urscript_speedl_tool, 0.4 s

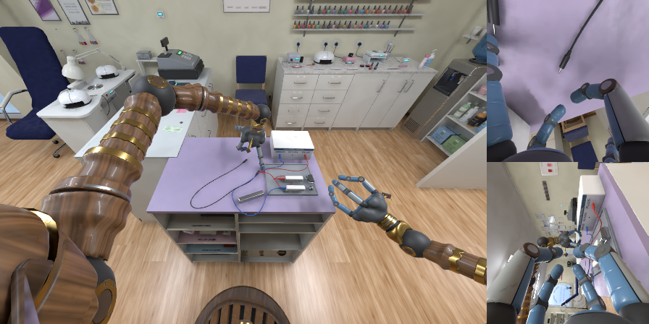R 384 570 419, -58 -4 81, -58 72 -38, 35, tips 0 -27 179, 27 0 179, 0 28 179, -27 0 179. L 28 655 736, -17 94 28, -86 0 -50, 21, tips 0 20 163, 146 0 157, 0 -20 162, -145 0 159. Base. Camera 702, 0 72 69, 100 0 0

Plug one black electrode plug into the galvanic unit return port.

speedl(in_tool([0.000, 0.000, 0.000, 0.00, 0.00, 0.00]), a=5) # right
rq_move(209) # right
set_thumb([0.000, 0.000, 0.000]) # right
set_index([0.000, 0.000, 0.000]) # right
set_middle([0.000, 0.000, 0.000]) # right
set_ring([0.000, 0.000, 0.000]) # right
speedl(in_tool([0.032, 0.030, -0.011, 0.00, 0.00, 0.00]), a=5) # left
rq_move(228) # left
set_thumb([0.000, 0.000, 0.000]) # left
set_index([0.000, 0.000, 0.000]) # left
set_middle([0.000, 0.000, 0.000]) # left
set_ring([0.000, 0.000, 0.000]) # left
set_base([0.000, 0.000, 0.000])
